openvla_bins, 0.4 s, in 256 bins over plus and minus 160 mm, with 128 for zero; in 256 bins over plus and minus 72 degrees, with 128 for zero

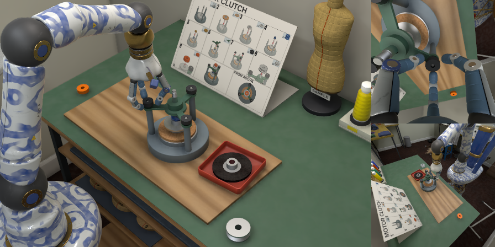R -102 -63 1472, 5 75 66, -99 -6 15, 38, tips 0 -27 147, 23 13 146, -23 14 147. Base. Camera 1872, -5 -75 -66

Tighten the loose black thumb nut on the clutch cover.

128 128 128 124 74 80 47 128 133 128 125 126 128 133 125 128 128 128 128
